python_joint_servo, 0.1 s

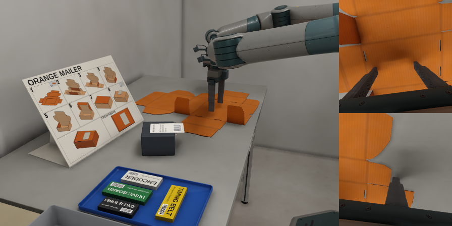R joints 86 20 -106 53 97 -74 29, 779 -211 813, 0 0 -100, 6 -100 0, 0. L joints 78 15 -91 81 78 -85 71, 648 24 814, 0 1 -100, 7 -100 -1, 110. Torso joints 691. Base. Camera 152 1242 1292, 48 -79 -37, -86 -52 -1
right.servo_j([1.493, 0.348, -1.844, 0.918, 1.695, -1.284, 0.499])
right.gripper.move(0.000)
left.servo_j([1.356, 0.260, -1.584, 1.417, 1.369, -1.477, 1.234])
left.gripper.move(0.110)
torso.move(0.691)
base.move(0.000, 0.000, 0.000)

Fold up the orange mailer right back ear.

right.servo_j([1.470, 0.338, -1.844, 0.899, 1.687, -1.267, 0.495])
left.servo_j([1.340, 0.250, -1.612, 1.393, 1.359, -1.440, 1.227])
torso.move(0.690)
